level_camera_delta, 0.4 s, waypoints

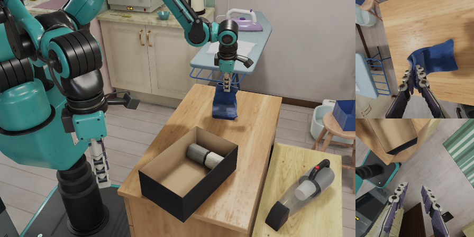R -171 458 477, 0 100 0, 22 0 -97, 39. L 173 629 1111, 8 96 28, -25 29 -92, 5. Camera 715, -2 57 82, 100 4 0

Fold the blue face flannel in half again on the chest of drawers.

R500501499 L494521457532505490495
